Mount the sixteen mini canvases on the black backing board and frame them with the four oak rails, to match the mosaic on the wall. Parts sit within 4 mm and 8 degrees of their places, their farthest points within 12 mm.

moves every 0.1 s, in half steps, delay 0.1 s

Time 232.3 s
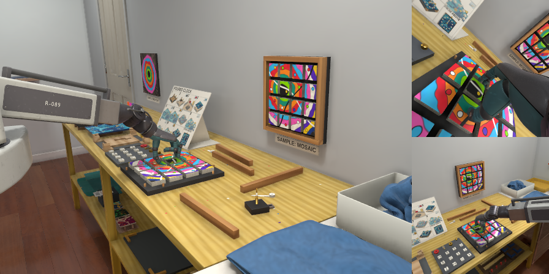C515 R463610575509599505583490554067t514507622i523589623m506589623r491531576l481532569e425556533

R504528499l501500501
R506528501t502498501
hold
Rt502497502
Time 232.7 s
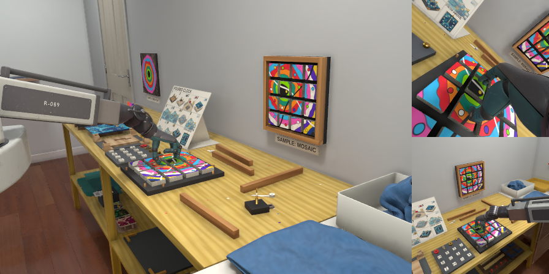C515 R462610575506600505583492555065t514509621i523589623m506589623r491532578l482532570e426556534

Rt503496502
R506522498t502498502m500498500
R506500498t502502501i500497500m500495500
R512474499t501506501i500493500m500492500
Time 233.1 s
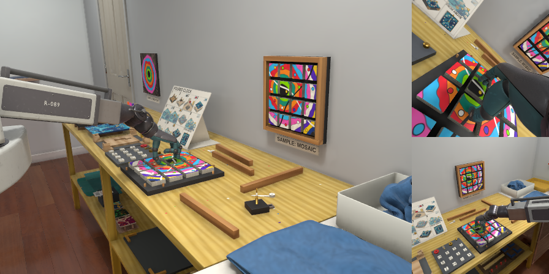C515 R462610575505600504583493555065t514508621i523589623m506588623r491532578l482532570e426556534

R537452504504502495500t500510500i500491500m500490500
R565446506502502499500t500509500i500490500m500495500
R589464511498502501500t500507500i500496500m500495500
R600486513497502502500i500496500m500496500
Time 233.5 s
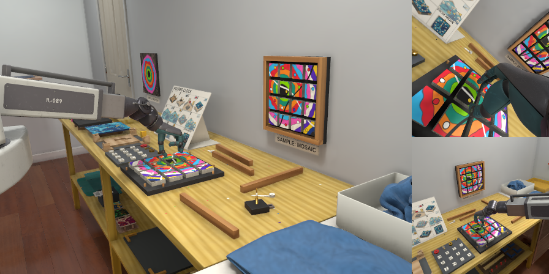C515 R470602576507600505584491554048t515516622i523579623m506579623r491532578l482532570e431550535

R602498513500504503500t500497500
R604500512500504503500t501510497i500490499m500490498r500499497l501500498
R604500512498502504500t500497500i500498500m500499500r500499500l500500501
R604500512498502504500t500501500l500500501
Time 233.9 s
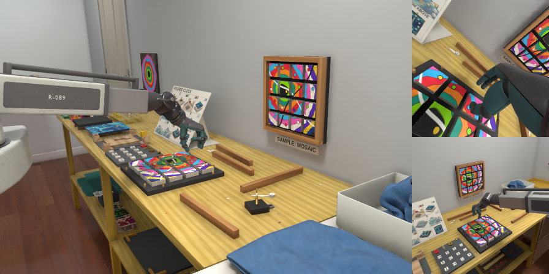C515 R491601579504600503585495552039t515519622i523574623m506573623r491531578l482532570e451548541

R603500511497504502500r500500501
R600502510498504501500
R591514512500502503500
R580528510500502503500
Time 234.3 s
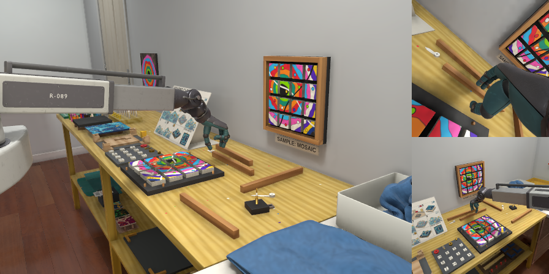C515 R516601582501600501586499551039t515520622i523574623m506574623r491531578l481532571e478549547

R553536506498502501500
R527534500
R509522499
hold
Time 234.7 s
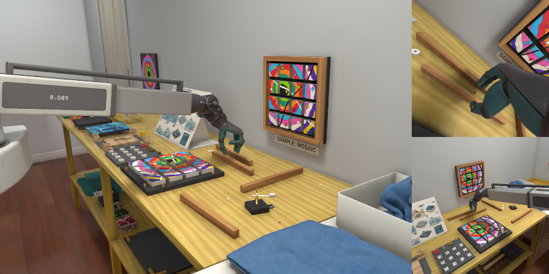C515 R526608584500600500587500550039t515520622i523574623m506574623r491531578l481532571e485555550

hold
hold
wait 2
R499500498
hold
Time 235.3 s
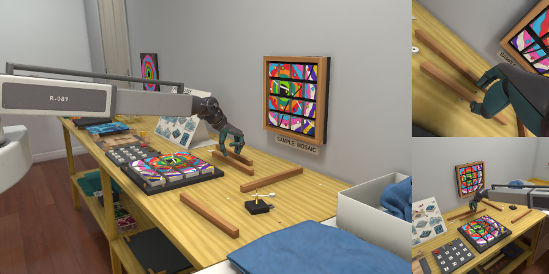C515 R525609584500600500587500550039t515520622i523574623m506574623r491531578l481532571e485555550

hold
hold
R500512500t500504500i500496500m500496500
R499522498t500506500i500494500m500494500
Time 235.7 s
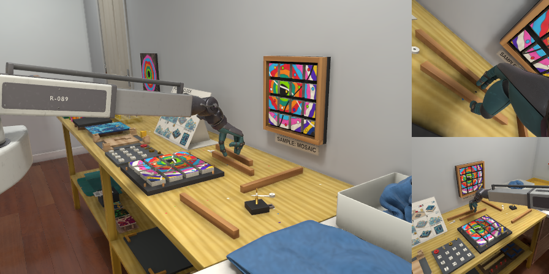C515 R525609584500600500587500550039t515520622i523574623m506574623r491531578l481532571e485555550

R499528498i500494500
R502526499t500505500i500494500m500494500
R502522499t500504500i500494500m500494500
R500514497t500504500i500494500m500494500
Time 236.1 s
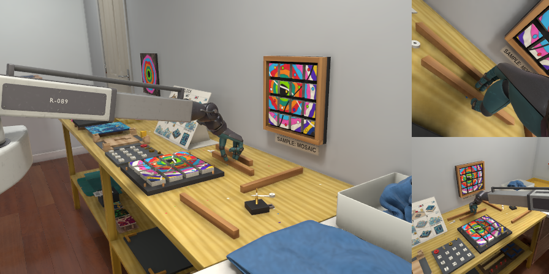C515 R525615584500600500587500550023t516527622i523566623m506566623r491531578l481532571e485561550

R500506497t499504500i500494499m500494500
R502502499t499504500i500495499m500494500
Rt500504500i500496499m500494500
Rt500504499i500501500m500498499
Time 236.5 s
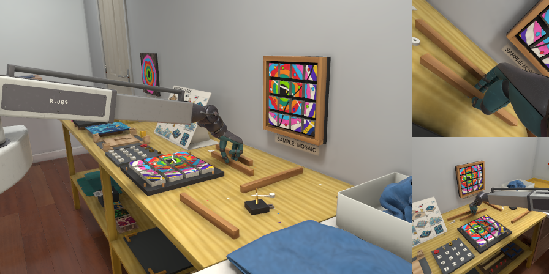C515 R525616584500600500587500550015t515530622i524560622m506560624r491531578l481532571e485561550

Rt501513496i499497500m500495497r500499497l501500498
Rt502521492i499493498m499491495r500499496l502499496
Rt503522491i498490497m499488494r500499496
Rt502522491i498488497m499487494r500499496l502500496
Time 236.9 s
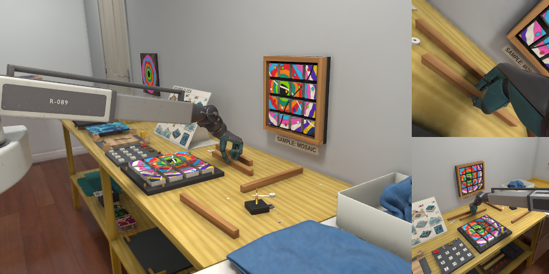C515 R525616584500600500587500550013t515533622i523560622m506560623r492530575l482531567e485561550

Rr500499496l502498497
Ri499489497
hold
hold
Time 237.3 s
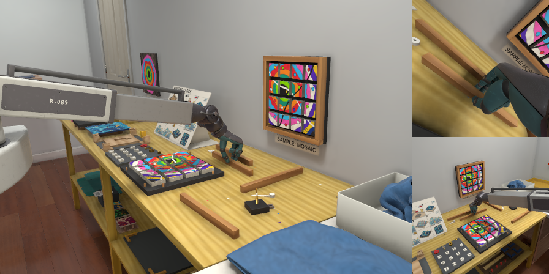C515 R525616584500600500587500550012t515532622i523559622m506559623r492529573l483529564e485561550

hold
hold
hold
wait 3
R500470497
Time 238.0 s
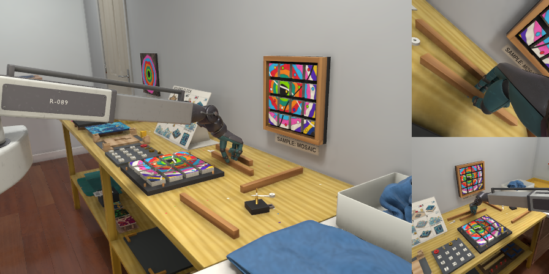C515 R525616584500600500587500550012t515532622i524559622m506559623r492529572l484529564e485561550

R494440499
R475422503
R449422507
R424442510500498500500
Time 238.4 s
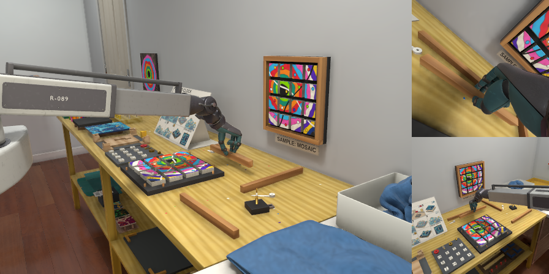C515 R523606584500600500587500550012t515532622i524559622m506559623r492529572l484529564e482552550

R406470512
R402496513501498502500
R410512512501498502500
R441528507501498502500
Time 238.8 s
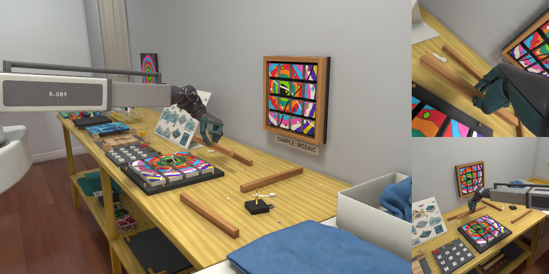C515 R504598587501600500586499551012t515532622i524559622m506559623r492529572l484529564e465546550

R472534502
R491522501
hold
hold
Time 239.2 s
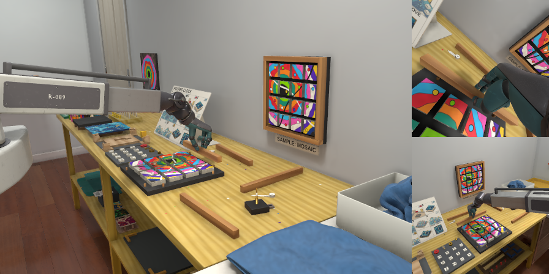C515 R495604588500600501586499551012t515532622i524559622m506559623r492529572l484529564e457550551

hold
hold
hold
R503500498
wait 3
R502504499
R500508500500500503500
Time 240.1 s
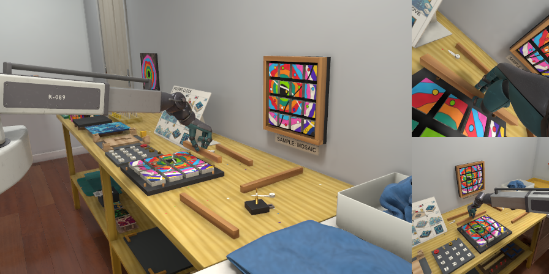C515 R495604588500600501586500551012t515532622i524559622m506559623r492529572l484529564e457550551

R500510500
R502510499
R503510498
R502508496
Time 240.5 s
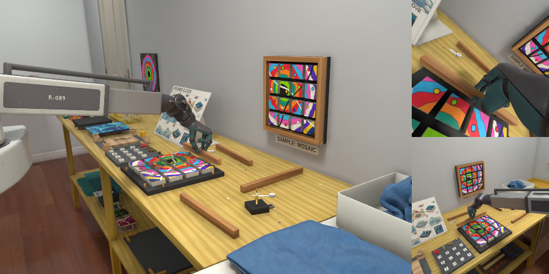C515 R495607588499600500586501551012t515532622i524559622m506559623r492529572l484529564e458552551

R500504497
hold
hold
R502502499
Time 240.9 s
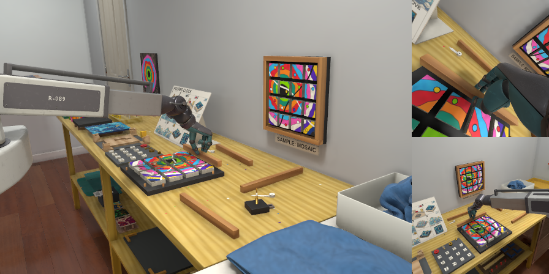C515 R495608588499600500586501551012t515532622i524559622m506559623r492529572l484529564e458553551

R500504500502500499500
R500504500
R502504499
R502506499
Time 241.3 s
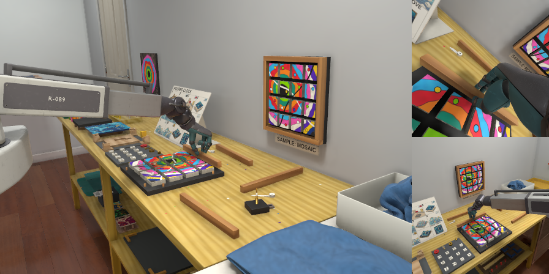C515 R495609588499600501586500551012t515532622i524559622m506559623r492529572l484529564e457554551

R502508499
R502506499
R502504499
hold
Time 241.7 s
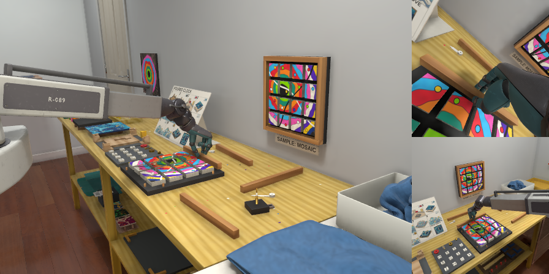C515 R495611588499600501586500551012t515532622i524559622m506559623r492529572l484529564e458556551

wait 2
R500500497t501512496i499495499m500494497r500500499l500500501
Rt500499500i500499500m500499500r500500501l500500501
Ri500501500m500501500r499500500l501500500
R502498499r500500499l501500500
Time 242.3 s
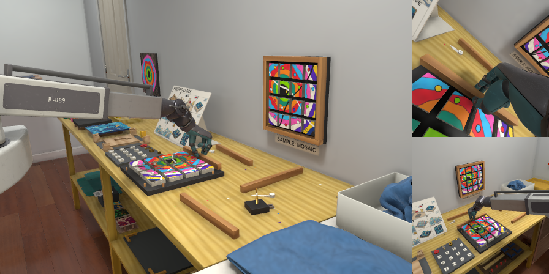C515 R495611588499600501586500551015t515531622i524560622m507560623r492529573l483529564e457556551

R502494499t500499500i500501500m500501500r500500499
R502490499i500501500m500501500
R502480499t500496499i500505500m500505499
R503474498t500493500i500510501m500509500r500501502l500501502
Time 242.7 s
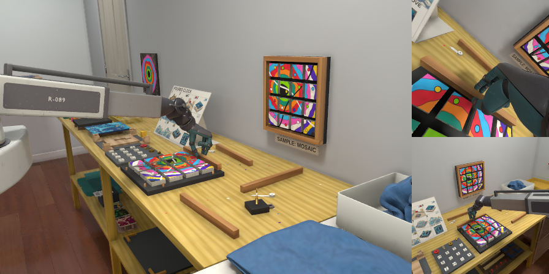C515 R495609588499600501586500551017t515529622i524562623m507562623r492529573l484529564e458555551

R511478502502500496500t500491500i500511500m500511500r500501503l499503505
R522484507505500489500t500492500i500510500m500510500l499502505
R527494510506500488500r499501503
R529504509506500488500t500498500l500501502
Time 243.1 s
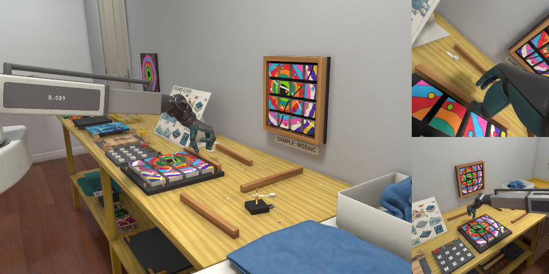C515 R498605589504600503586495551039t515520622i524574623m507574623r492530576l482531568e458552551

R519512506504500492500l500501502
R507516500502500496500
R500520497l500501502
R500522497
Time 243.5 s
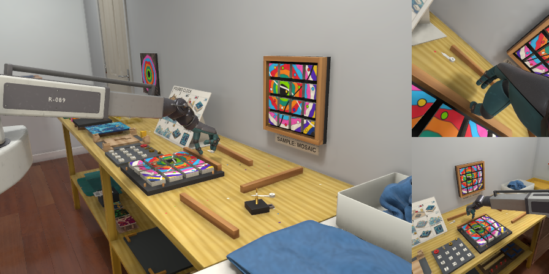C515 R501608591509599505585489551042t515519622i524576623m507576623r491531578l482531569e459556551

R502524499
R503528500
Rt501498502
R504526499
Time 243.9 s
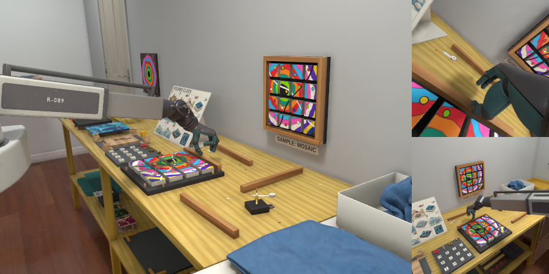C515 R500609591508600505585491551039t514521620i524576623m507576623r491531578l482532570e460557552

Rt502497503
Rt502496503
R506522501t501496503i500499500m500499500
R506504501t501497502
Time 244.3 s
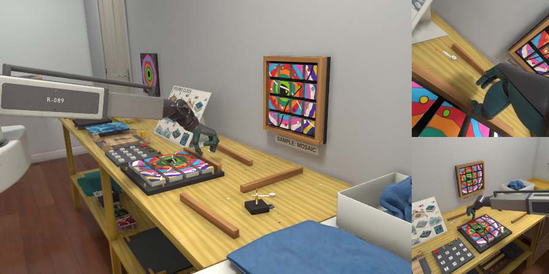C515 R501609590507600505585491551040t514521620i524575623m507576623r491531578l482532570e460557552

R507482500t501503501i500496500m499497500r500500498l501500499
R527462493500504500500t501512498i499492499m499493498r501499496l501500497
R547452484498506504500t500501500i500501500m499500500r501500500l500501501
R561466479496506508500i500503500m500502500r500500501
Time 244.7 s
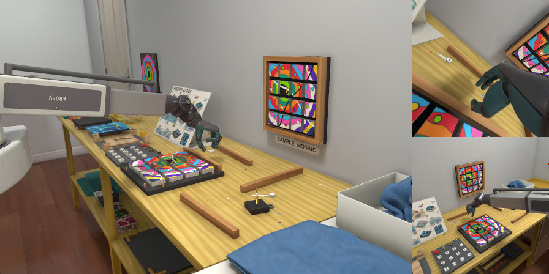C515 R506602589506600504587493549029t516527621i523570623m506571622r492531576l482532568e464551551

R565488478494506509500l500501502
R557498484496506508500
R541500488496506505500
R521500492
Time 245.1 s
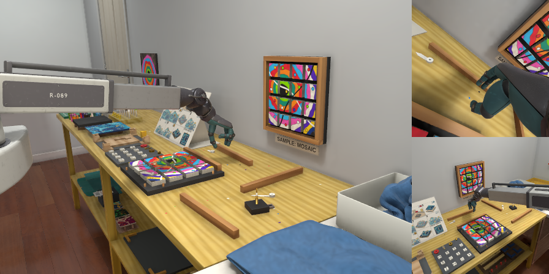C515 R517601586501600501589499546038t515521622i523574623m506574622r491531578l482533570e475548551

hold
hold
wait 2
B501501500
B506508500
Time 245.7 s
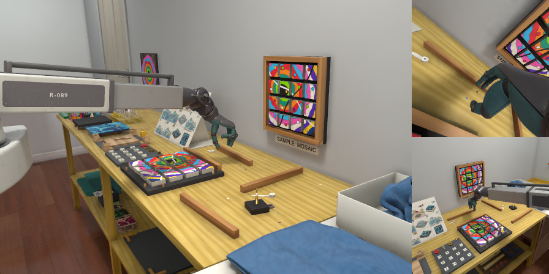C515 R518601586500600500589500545039t515521622i523574623m506574622r491531578l482533570e477548552

R502500499 B514520500
B523532501
B528538501
B529539501
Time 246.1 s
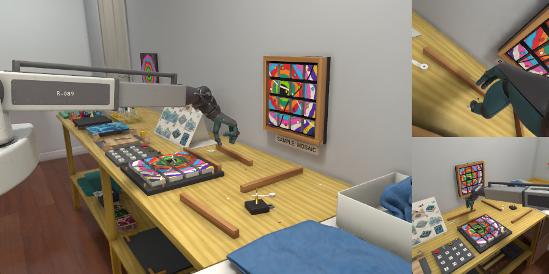C515 R521600594501600500589499545039t515521622i523574623m506574622r491531578l482533570e481548561

B525533501
B517523500
hold
hold
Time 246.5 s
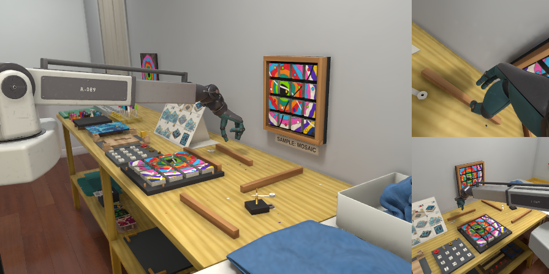C515 R528601612500600499589500546039t515521622i523574623m506574622r491531578l482533570e487548577

hold
hold
hold
hold
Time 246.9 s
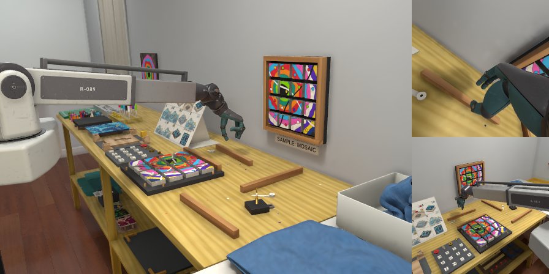C515 R528600611500600500589500546039t515521622i523574623m506574622r491531578l482533570e487548577

hold
R500502497
R502516496
R502532496
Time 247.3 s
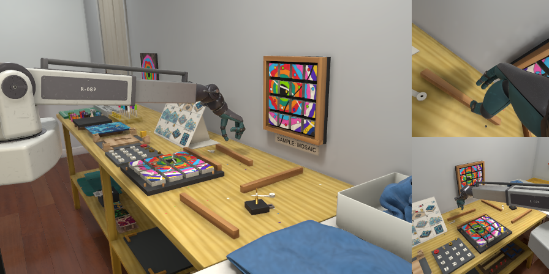C515 R528601611500600500589500546039t515521622i523574623m506574622r491531578l482533570e487548577

R502536496
R503530498
R502518499
hold
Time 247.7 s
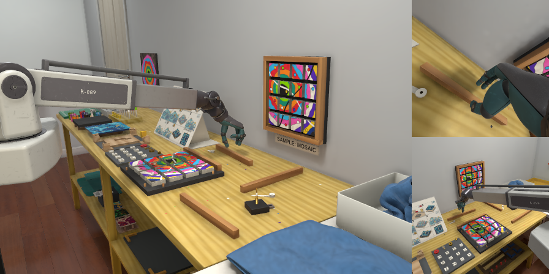C515 R528608611500600500589500546039t515521622i523574623m506574622r491531578l482533570e488554577

hold
hold
R500510497501500502500t500504500i500497500m500498500
R499522496t500505500i500496500m500496500
R501528494t500505500i500496500
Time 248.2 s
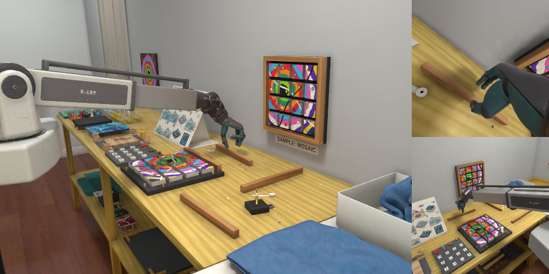C515 R528610611500600500589500546038t515521622i523574623m506574622r491531578l482533570e488555577

R500526497t500504500i500496500m500496500
R502522499t500504500i500496500m500496500
R502516499t500504500i500496500
Rt500504500i500496500m500496500
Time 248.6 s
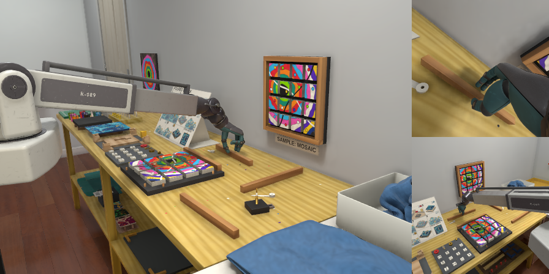C515 R528615611500600500589500546027t515527622i523569623m506569622r491531578l482533570e488560576

Rt500504500i500496500m500496501
Rt500504500i500495500
Rt500504500i500495499m500496500
Rt500504500i500495499m500494500
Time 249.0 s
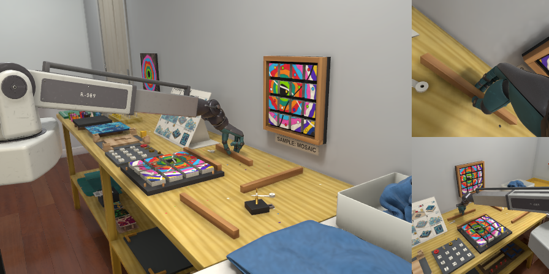C515 R528616610500600500589500546017t515532622i524563623m506564623r491531578l482533570e488561576

Rt500499500i500501500
Rt500505498i499500500m500498499
Rt501514495i499496499m500495497r500499497l501499498
Rt502523491i499490498m500492495r500499496l501499496
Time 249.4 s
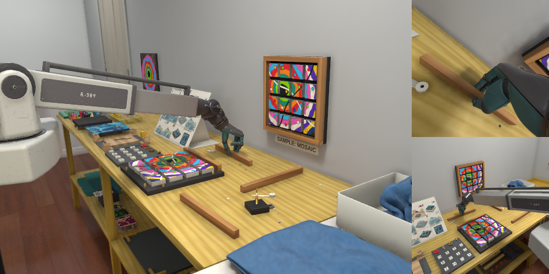C515 R528616610500600500589500546015t515532622i523563623m506562623r491531578l482533570e488561576

Rt502522491i499489498m500489495r500499496l502499496
Ri498488497m499488495r500499496l502500496
Rt502521491r500499496l502500496
Rr500499496l501499496
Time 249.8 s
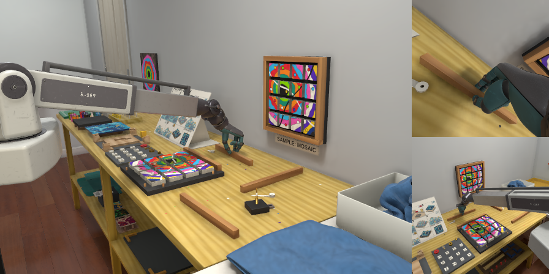C515 R528616610500600500589500546013t515534622i524561623m507562623r491530574l483531565e488561576

Rr500499496l501498500
Rl501498501
hold
hold
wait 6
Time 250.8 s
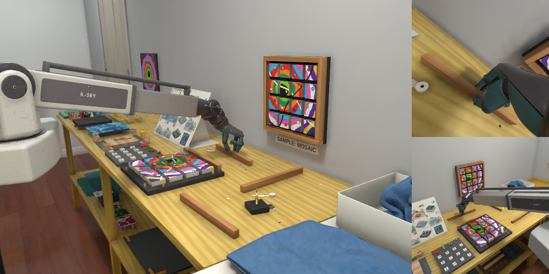C515 R528616610500600500589500546013t515534622i523562623m506562623r492529571l484529562e488561576

R500472500
R497440500500502500500
R484420499500510500500
R469420497500520500500
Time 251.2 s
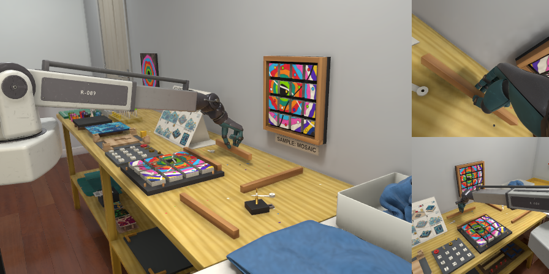C515 R527608611500600500590500544013t515534622i523562623m506562623r492529571l484529562e487556577

R453444496500530500500
R443472496500534500500
R439492494500536500500
R438498492500538500500
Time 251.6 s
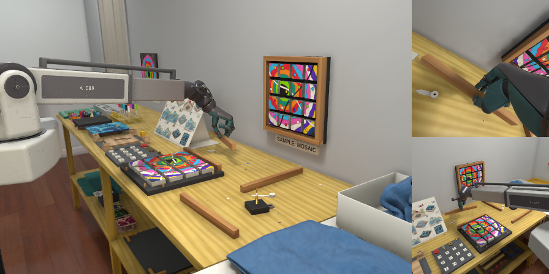C515 R517598610500600501597500523013t515534622i523562623m506562623r492529571l484529562e476545579

R435500492500538500500
R435500492500536500500
R434500490498536501500
R433502488498538501500
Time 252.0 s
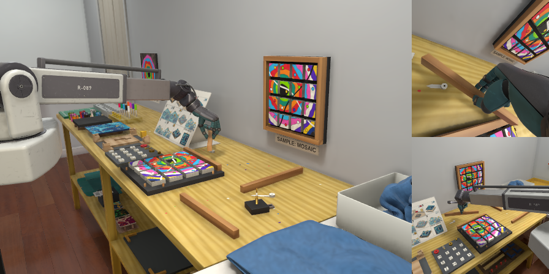C515 R503598608501600501600499496013t515534622i523562623m506562623r492529571l484529562e462545584

R432502487498538501500
R429502486498536501500
R428500485498536501500
R426500486498538501500
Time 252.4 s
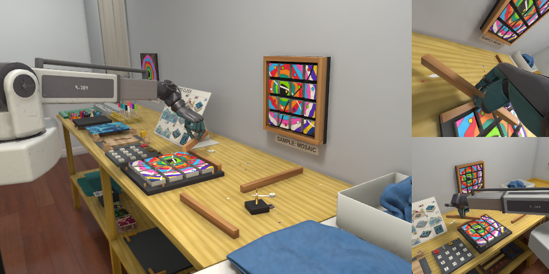C515 R485598605502600500594498465012t515534622i523562623m506562623r492529571l484529562e445545589

R425502484498538501500
R425502484498536501500
R424502483498536501500
R422502484498538501500
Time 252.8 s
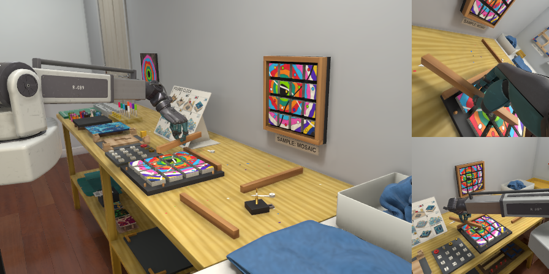C515 R471598602503600500583498444012t515534622i523562623m506562623r492529571l484529562e436545591

R420502483500538503500
R420502483500536503500
R422506484498536501500
R431514485498532501500
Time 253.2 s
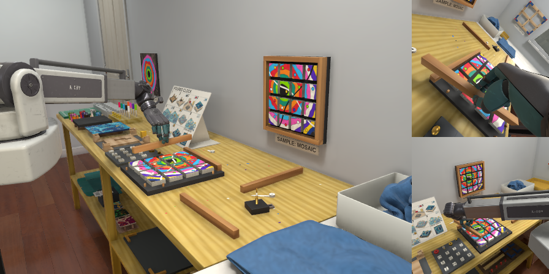C515 R451598598503600499561497421012t515534622i523562623m506562623r492529571l484529562e422546594

R453528489500522503500
R475536496500512503500
R492526499
hold
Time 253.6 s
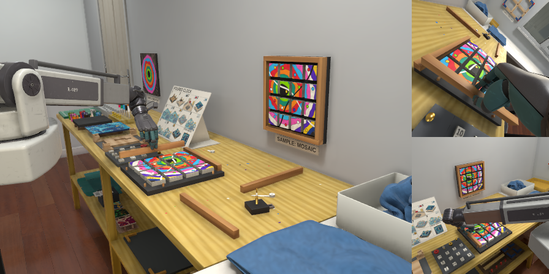C515 R444604597503600498552497415012t515534622i523562623m506562623r492529571l484529562e418550595

R502500499500500503500
R502498499
hold
R498500497502500499500
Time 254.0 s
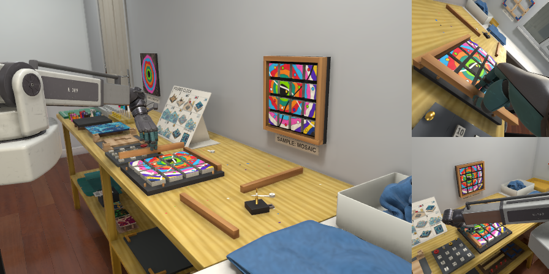C515 R444604597502600498552497415012t515534622i523562623m506562623r492529571l484529562e418551596

R495502496500500497500
R497504495500500497500
R500506497
R502508499
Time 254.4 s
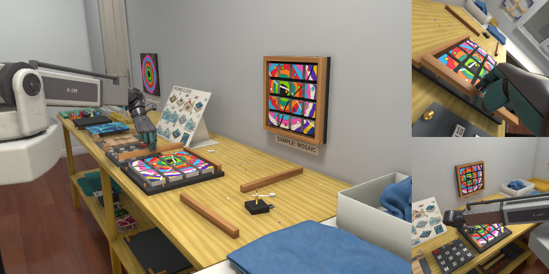C515 R443605597504600498552497415012t515534622i523562623m506562623r492529571l484529562e417551595

R502510499
R502512499
R502510499
hold
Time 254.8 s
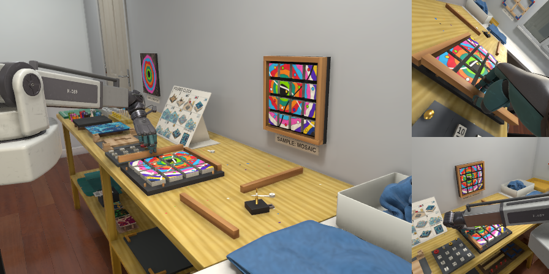C515 R443607597504600498552497415012t515534622i523562623m506562623r492529571l484529562e417553595

hold
hold
R506500501
R508502501
R508502501499498498500
